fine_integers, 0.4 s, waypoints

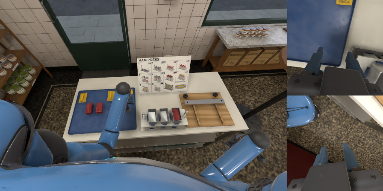R 316 -444 982, 0 0 -100, 87 -49 0, 40. L 469 194 1009, 10 3 -99, 25 -97 -1, 57. Base. Camera 99 13 1744, 54 10 -84, 19 -98 0
31619,-44372,98158,27091,15875,9,3968,46881,19421,100931,-30939,-3885,-1688,5731,0,0,0

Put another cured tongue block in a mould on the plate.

31617,-44373,98160,27088,15873,0,3968,46204,33866,96376,-30963,-4146,-1782,5731,2,-2,0
